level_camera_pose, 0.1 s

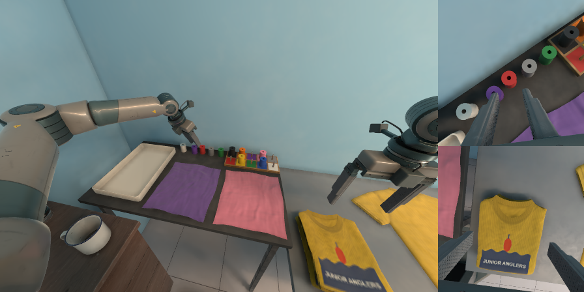R 397 373 242, 0 100 0, 98 0 -19, 128. L -126 431 631, 28 90 33, 78 -1 -63, 40. Base. Head 11 36. Camera 1381, 0 58 81, 100 0 0
R599593310500600500598500481128 L469608408528590533578499437040 B500500500 E500500

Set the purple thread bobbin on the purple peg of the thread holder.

L462610411529590533575500434040
